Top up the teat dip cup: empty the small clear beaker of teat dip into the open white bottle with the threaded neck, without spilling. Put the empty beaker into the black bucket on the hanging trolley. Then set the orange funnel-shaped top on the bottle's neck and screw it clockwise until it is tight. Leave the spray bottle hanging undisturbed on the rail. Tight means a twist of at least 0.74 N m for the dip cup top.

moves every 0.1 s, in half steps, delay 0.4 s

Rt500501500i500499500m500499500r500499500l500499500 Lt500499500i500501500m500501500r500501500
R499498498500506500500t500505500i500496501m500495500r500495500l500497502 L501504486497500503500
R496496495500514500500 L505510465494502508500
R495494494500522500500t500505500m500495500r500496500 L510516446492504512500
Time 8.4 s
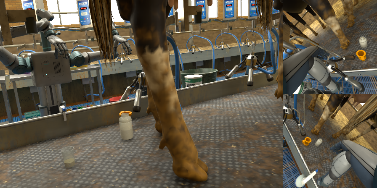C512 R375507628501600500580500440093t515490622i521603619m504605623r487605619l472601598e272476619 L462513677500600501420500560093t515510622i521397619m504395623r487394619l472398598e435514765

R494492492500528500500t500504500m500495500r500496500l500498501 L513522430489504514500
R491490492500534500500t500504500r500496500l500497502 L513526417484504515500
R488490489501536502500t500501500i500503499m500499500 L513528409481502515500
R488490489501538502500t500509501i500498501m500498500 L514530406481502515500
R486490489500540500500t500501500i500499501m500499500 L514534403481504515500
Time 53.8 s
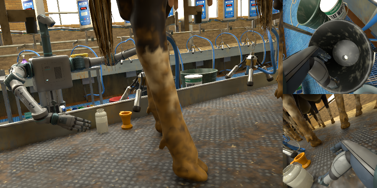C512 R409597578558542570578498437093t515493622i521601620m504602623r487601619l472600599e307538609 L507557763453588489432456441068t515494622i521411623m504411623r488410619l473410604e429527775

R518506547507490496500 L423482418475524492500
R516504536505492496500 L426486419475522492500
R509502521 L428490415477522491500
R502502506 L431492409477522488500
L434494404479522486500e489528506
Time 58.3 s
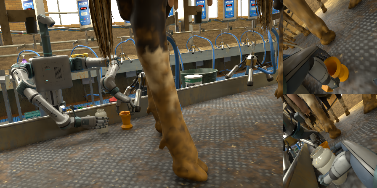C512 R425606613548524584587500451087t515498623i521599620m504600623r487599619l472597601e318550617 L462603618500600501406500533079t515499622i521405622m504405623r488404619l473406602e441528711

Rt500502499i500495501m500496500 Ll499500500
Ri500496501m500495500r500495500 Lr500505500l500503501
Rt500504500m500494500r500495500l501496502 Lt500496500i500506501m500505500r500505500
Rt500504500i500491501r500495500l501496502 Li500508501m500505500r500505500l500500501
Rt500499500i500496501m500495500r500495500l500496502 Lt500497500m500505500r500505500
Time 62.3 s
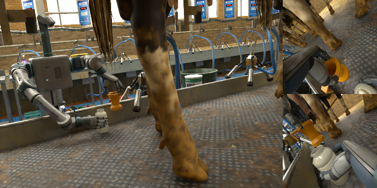C512 R426607614548524584587500451063t516506623i521584623m504584623r487584620l472578607e318550617 L444566615504600503402504518054t516488622i522421623m504418623r487424619l472400599e435510704

L466494499501490504500
L487498500
L497500500t499470492l500501501
hold
hold
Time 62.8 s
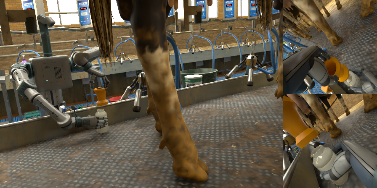C512 R426607614548524584587500451063t515506623i521584623m504584623r487585620l472578607e318550617 L426559614501600500400501503054t516488622i522421623m504418623r487424619l472401600e430503697

hold
Ll500501501
hold
hold
hold
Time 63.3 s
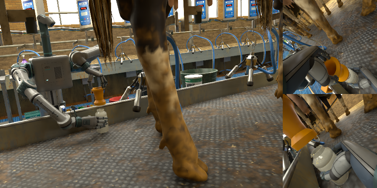C512 R426606614548524584587500451063t515506623i521584623m504584623r487585620l472578607e318550617 L426559614500600501400500502054t515488622i522421623m504418623r487423619l472402600e429502697

L499506498t498470492l500501501
L496514498
L496522498
L496526498498500501500
L499526498t500470492m501512498r501506499l500501501
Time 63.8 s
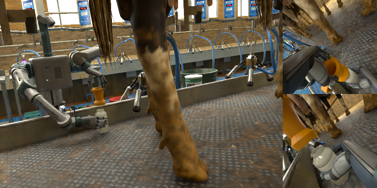C512 R426606614548524584587500451063t515506623i521584623m504584623r487585620l472578607e318550617 L426559614500600501400500502054t515488622i522421623m504418623r487423619l472403601e429503697

L500522500
L500520500
L500518500
L500516500l500502501e503514497
L500516500
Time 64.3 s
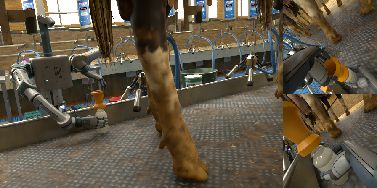C512 R426606614548524584587500451063t515506623i521584623m504584623r487585620l472578607e318550617 L425565613500600500400500502054t514488622i522421623m504418623r487423619l472405602e430505696

L500514500
L500510500
Lt501470492l500502501
Rt499532493m500488499
hold
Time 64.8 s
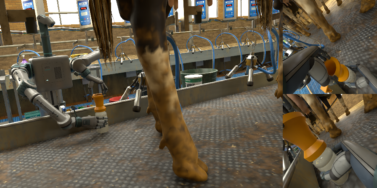C512 R426607614548524584587500451063t515506623i521584623m504584623r487585620l472578607e318550617 L425570613500600500400500502054t514488622i522421623m504418623r487423619l472407603e430507696

hold
L500504500500514500500i498517498l500502501
L499506498500536500500
L498506501500566500500e539538554
L497504503500592500500
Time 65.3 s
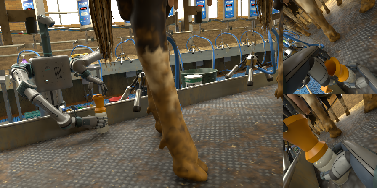C512 R426606614548524584587499451063t515506623i521584623m504584623r487585620l472578607e318550617 L425571613500600500400500502054t515488622i522421623m504418623r487423619l472409604e430507695

L498504504497602500500l500502501
L497504503497606500500e534546589
L498504504497604500500
L501504504497594500500
L503502503497592500500t498470492l500502500e508528545
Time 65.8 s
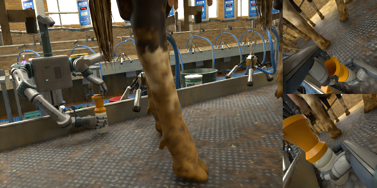C512 R426607614548524584587500450063t515506623i521584623m504584623r487585620l472578607e318550617 L424571613500600501415499553053t516488622i521420623m504418623r487423619l472411604e439516710

L503502503498592501500
L503502503498592501500l501500500e502528506
L504502502497592500500l500496499e501532486
L504502502497598500500
L505502503498602501500l500499500e491526448
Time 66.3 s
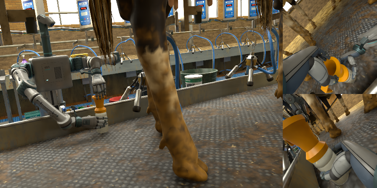C512 R426607614548524584587500450063t515506623i521584623m504584623r487585620l472578607e318550617 L423572614500600501491499600053t516488622i521420623m504418623r487423619l472414605e443524724

L506504501498606501500
L506504501498606501500e475516412
L506504501500608503500
Rt499532492i501479498 L504504499500606503500l500502501
L504504499501606502500
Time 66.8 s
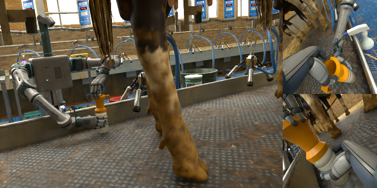C512 R426607614548524584587500450063t515506623i521584623m504584623r487585620l472578607e318550617 L424572615501600501572499570053t516487622i521420623m504418623r487423619l472411604e441530713

L503506497501608502500
L502508496500604503500
L502508496500582503500t497471492l500502500
L502510499501558502500
L500512500501548502500i499518498l499500500
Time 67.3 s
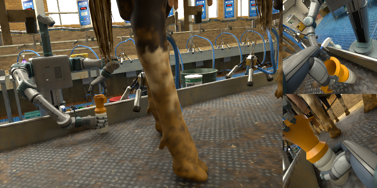C512 R426607614548524584587500450063t516506623i521584623m504584623r487585620l472578607e318550617 L425572616501600501598500478053t516487622i521420623m504418623r487423619l472414605e427527686

L498512501503546503500l500496499
L500512500504552502500e445478468
L500512497501566502500e450478471
L499512498501574502500e465472482
L498512501504554502500
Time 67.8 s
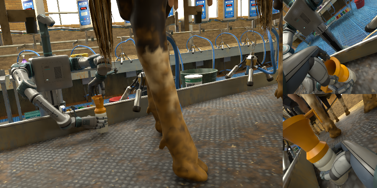C512 R425607614548524584587500451063t516506623i522584623m504584623r487585620l472578607e318550617 L425571615501600499565499424053t516487622i522420623m504418623r487423619l472415605e413520673

hold
Lt492471492i499519498l500499500
hold
L498512501503506503500t490471492r502505500
L498512501503532503500
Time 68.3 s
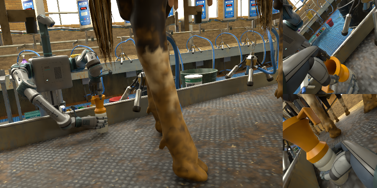C512 R426607614548524584587500450063t516506623i521584623m504584623r487585620l472578607e317550617 L426571615501600499521499402053t520487622i521419623m504418623r487424619l473412604e405514670

L497512500501570502500t489471492l500501500e502462509
L499512498503566500500r502502500
L499512498503536500500t484471491i500520498r502498500
R501500502 Lt482471491l500497499
hold
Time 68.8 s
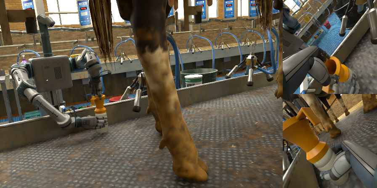C512 R426607614549524584586500450063t516506623i521584623m504584623r487585620l472578607e317550617 L426571615500600499506499400053t521487622i521419623m503418623r487425620l472411604e406509671

Lr501505499l500496499
L497510500504518502500
L499512498504532502500
L497510500501530502500
L497510500503518500500i501520498m503511498l500501501
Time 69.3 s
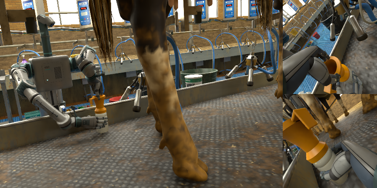C512 R426607613550524583586500449063t516506623i521584623m504584623r487584620l472578607e317550617 L426571614501600499486499401052t523486622i520419623m503419623r489423620l473409603e406507672

Rt497532492i499480499r501495500
hold
Rt497530494i499482499m501490499 Lt487474493i501517498m502511498r501504500l500501501
Rt498514499i500492500m500495500r500498500 Lt495489498i501508499m502505499r501502500
Rt500499500i501500500m500501500r500501500 Lt500501500i500499500m500499500r500499500l500499500
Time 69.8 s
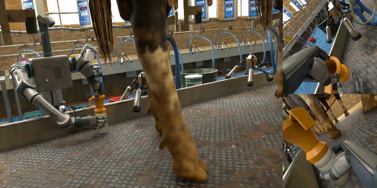C512 R426607614550524583586499449063t516506623i522583623m504583623r487583620l472578607e317550616 L426571614501600499473499404052t524486622i520420623m502419623r488424619l472408603e407506673

Rt500498500i501503500m500503500r500503500l500503499 Lt499503500i499497500m500497500r500497500l500497499
Rt500496500i500505500m500505500r500505500l500505499 Lt498505500i499497500m500495500r500495500l500495498
Rt500491498i500510498m500513499r500513500l500514496 Lt495513500i500490499m500487500r500482500l500491495
Rt499488498i500514497m500514500r500515500l500518494 Lt492516500i501485498m501486500
Rt499493499i500510498 Lt493510500i501488498m501490500r500487499l499497498
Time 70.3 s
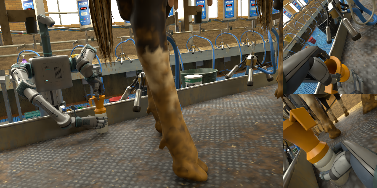C512 R426607614549524584586499449066t516504624i521585623m504584623r487584620l472578607e317550617 L426572614500600500471500404054t526487622i521418623m503418623r488424620l472409603e407506673

Rt499498500 L500500500t495503500i501495499r500493499l499502501
Rt500502500 Lt497499500l500504502
hold
hold
Ll500501501
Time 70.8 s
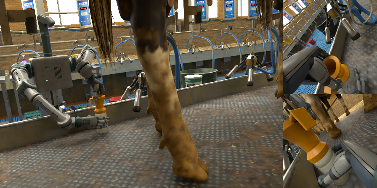C512 R426607614548524584587500451092t515493622i522599620m504600623r487600620l472597601e318550617 L426572614500600501470501405085t518503622i521403621m503403623r488405619l472400599e407506673

R491496486 L500486500
R482490468 L500466500
R472486450 L500450500
R466484440 L500440500500498500500
R465482438 L500442500500490500500
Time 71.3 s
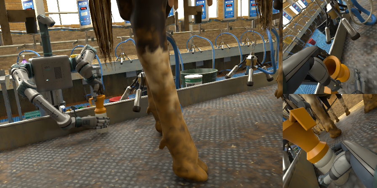C512 R425607614548524584587500451090t515495622i522600620m504600623r487601620l472598600e317550617 L426572614500600501469501405084t516502622i521403621m503403623r488403619l472404601e407506673

R467484441 L500450500500484500500
R472486450 L502462499501484502500
R478488461 L502472499501486502500
R487492475 L502484499500490500500
R495498491
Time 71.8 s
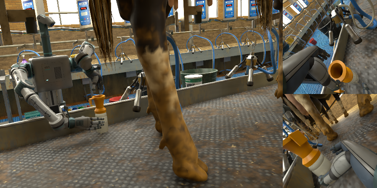C512 R417602599548524584587499451090t515495622i522600620m504600623r487601620l472598600e315550615 L426558614500600500474500403084t515502622i521403621m503403623r488403619l472404601e403500673

hold
R500500500
hold
hold
L498500501
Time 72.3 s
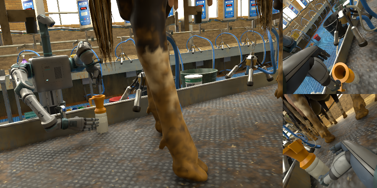C512 R413600592548524584587500451090t515495622i522600620m504600623r487601620l472598600e315551616 L426552614500600500483500401084t515502622i521403621m503403623r488403619l472404601e400500672

L500500503
hold
hold
hold
hold
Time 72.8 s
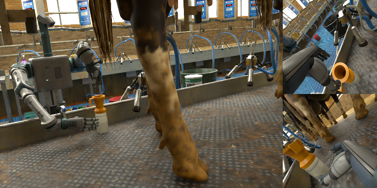C512 R413600592548524584587500451090t515495622i522600620m504600623r487601620l472598600e315551616 L426553614500600500483500402084t515502622i521403621m503403623r488403619l472404601e400500672

hold
hold
hold
hold
hold
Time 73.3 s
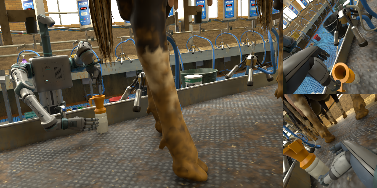C512 R413600592548524584587500451090t515495622i522600620m504600623r487601620l472598600e315551616 L426553614500600500483500401084t515502622i521403621m503403623r488403619l472404601e400500672

hold
hold
hold
hold
hold
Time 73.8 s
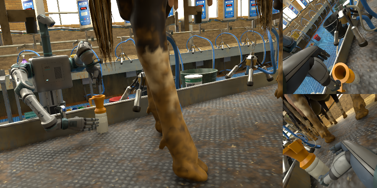C512 R413600592548524584587500451090t515495622i522600620m504600623r487601620l472598600e315551616 L426553614500600500483500401084t515502622i521403621m503403623r488403619l472404601e400500672

hold
hold
hold
hold
hold
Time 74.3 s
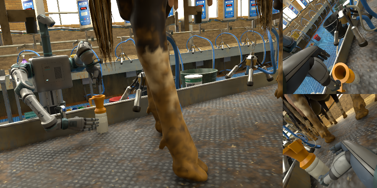C512 R413600592548524584587500451090t515495622i522600620m504600623r487601620l472598600e315551616 L426553614500600500483500401084t515502622i521403621m503403623r488403619l472404601e400500672

done
